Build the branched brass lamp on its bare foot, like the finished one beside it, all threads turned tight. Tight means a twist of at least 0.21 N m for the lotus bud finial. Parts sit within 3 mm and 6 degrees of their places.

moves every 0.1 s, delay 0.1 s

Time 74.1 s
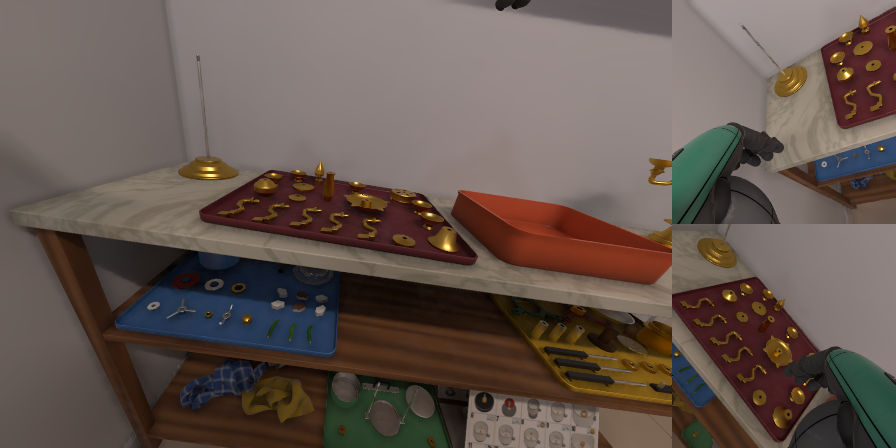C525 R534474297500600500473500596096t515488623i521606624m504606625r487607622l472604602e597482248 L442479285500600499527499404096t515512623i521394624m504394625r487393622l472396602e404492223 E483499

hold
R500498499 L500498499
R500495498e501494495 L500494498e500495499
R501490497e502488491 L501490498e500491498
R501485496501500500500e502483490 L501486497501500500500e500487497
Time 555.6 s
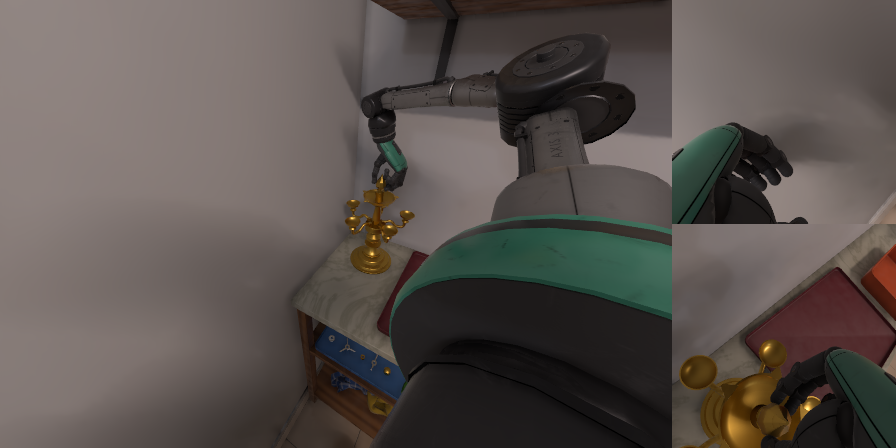C535 R535573408470594518591534475027t515525625i524568626m506565626r490541566l479539559e564509331 L415657232500600494569496427039t515480624i521426625m504426626r488425622l472424609e481598150 E454534

R499500501t502522493i498485496m500491495r500500498l500500498
Rt502528490i498483495m500487494r500500497
R499499500500502501500r500500497l501500497
R499499500500506501500t503529489i498482494m499486494r500500497
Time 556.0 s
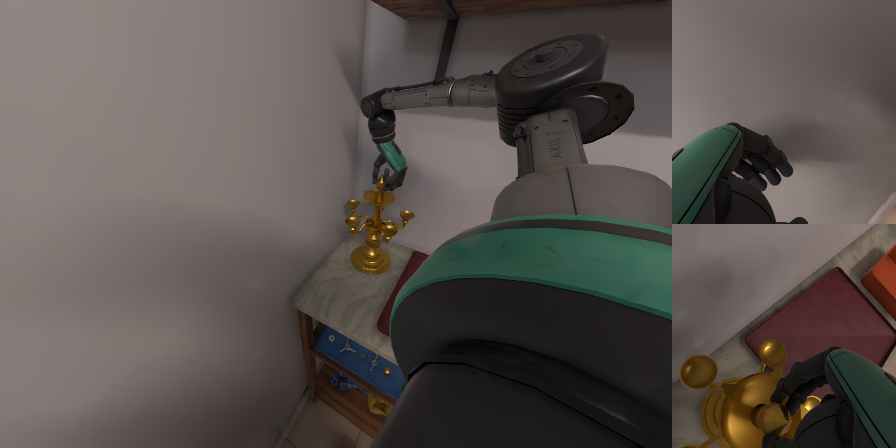C535 R535573408470594518591534475023t515527624i524567626m506564625r490541563l479539557e564509331 L415657232500600494569496427039t515480624i521426625m504426626r488425622l472424609e481598150 E454534

R499499500500510500500r500500497l501501498
R499499500500511500500r500500497l500500498
R499499500500508500500t505528489r500500497l500500498
R500499500500504500500t506530488i496481493m501485493l500500498
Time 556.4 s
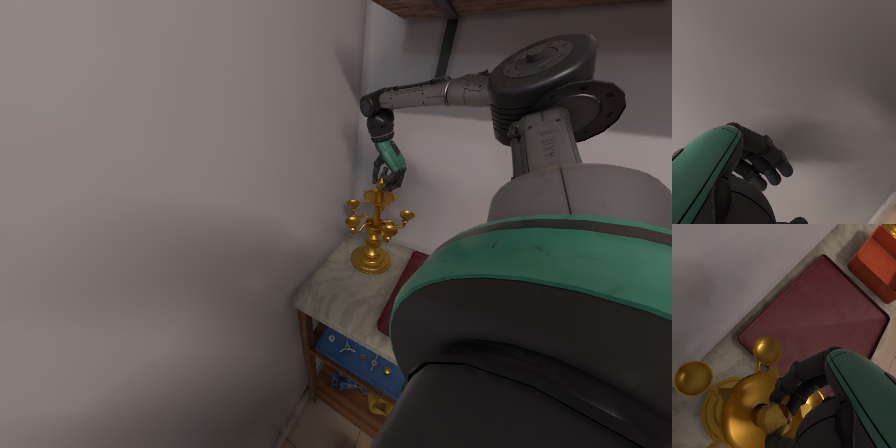C535 R535573408472594521587534465022t513528624i525566626m505564625r490541560l479540555e562509331 L415657232500600494569496427039t515480624i521426625m504426626r488425622l472424609e481598150 E454534

Rt507531487i496480493m501484493r500501497l500501498
R500499500t508534485i495478492m500482492l500501498
hold
Rt504518495i498489497m499491497
Rt500499500i501500500m501500500r500499501l500499501
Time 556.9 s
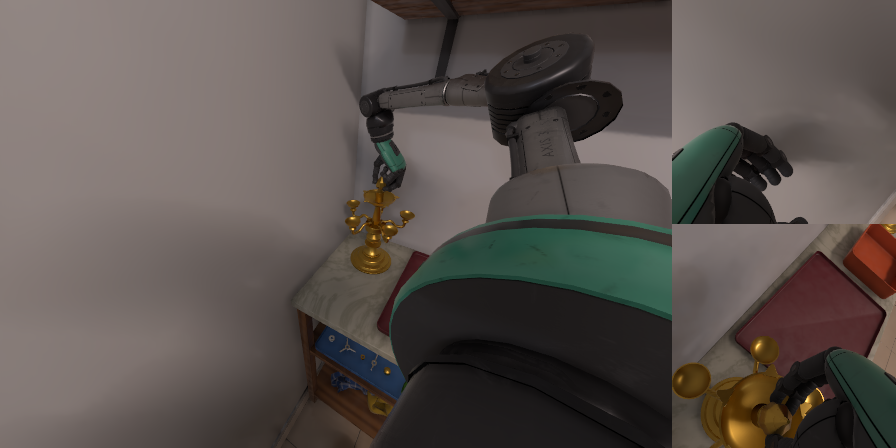C535 R535573408473594522586534462023t513528624i524567626m506564625r490541557l479540552e561509332 L415657232500600494569496427039t515480624i521426625m504426626r488425622l472424609e481598150 E454534

Ri501501500m501501500
Rt500499500i500501500m501501500r500500501l500500501
Rt500499500i500501500m500501500
Rt500498500i500502500m500502500
Rt501492500i499508499m500508499r500500502l500500502
Rt502492500m500511499r500499504
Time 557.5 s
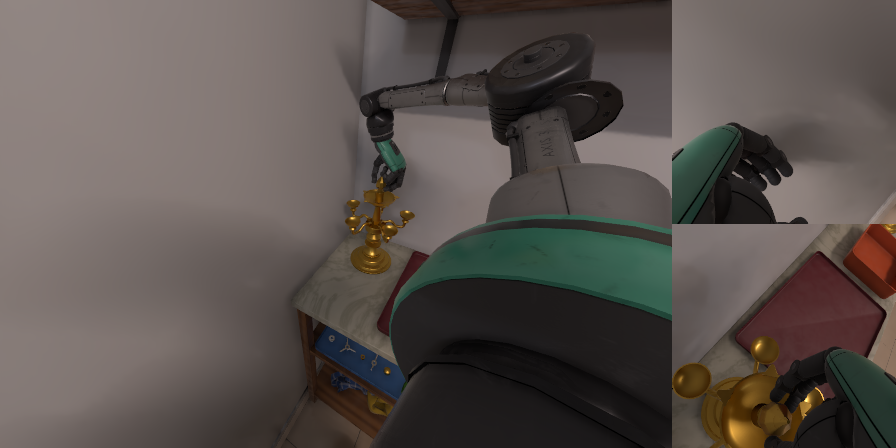C535 R535573408473594522586534462029t512525624i526570626m506568626r490541558l478540553e562509332 L415657232500600494569496427039t515480624i521426625m504426626r488425622l472424609e481598150 E454534

Ri499505500m500507500l501498503
Ri499501500m500502500r500499503l501498503
Rt501499500
Rr500500502l500500502
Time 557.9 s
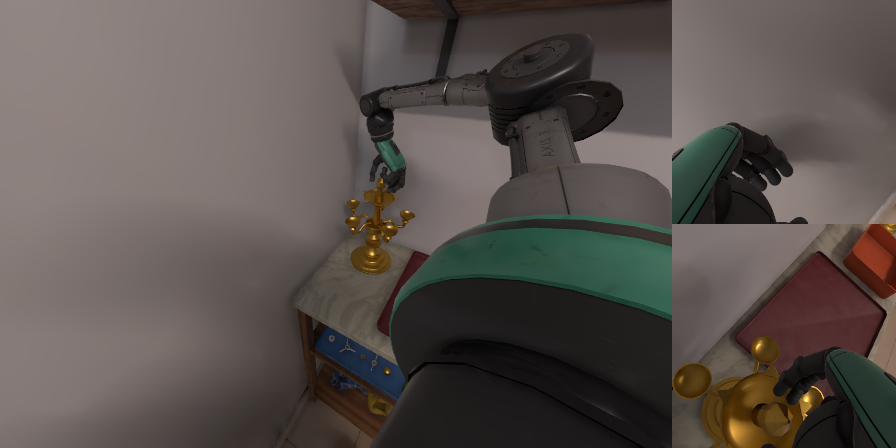C535 R535573408473594522586534462044t514518624i525577625m507577625r491540562l479539556e562509332 L415657232500600494569496427039t515480624i521426625m504426626r488425622l472424609e481598150 E454534

R500500500500491500500
R501500501500473500500r500500502
R502500502499458500500l500501501e520502492
R502499503499448500500r499501501
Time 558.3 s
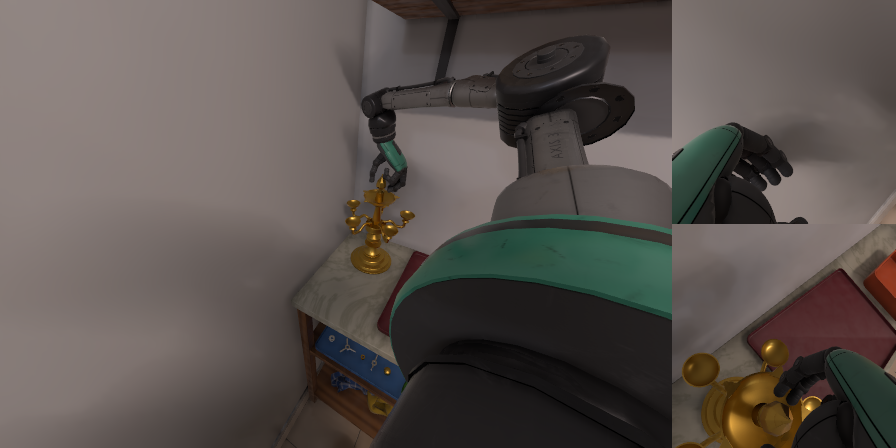C535 R535573408468594514593534485044t515517624i524576625m506577625r491539565l479538558e564509331 L415658232500600494569496427039t515480624i521426625m504426626r488425622l472424609e481598150 E454534

R501499504500443500500r499501501l500501501
R500500504500442500500
R499500504500442500500e521518494
R498500503500442500500e516518496
